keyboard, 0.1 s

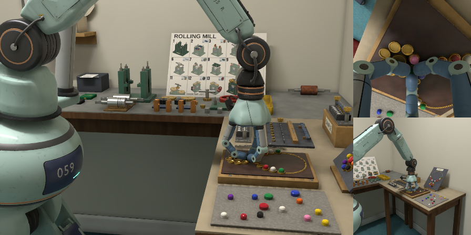R 166 347 933, 0 100 0, 100 0 -9, 6, tips 0 -12 131, 10 5 132, -9 5 132. Camera 367, 0 25 97, 100 1 0

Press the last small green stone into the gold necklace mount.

> r5 x6
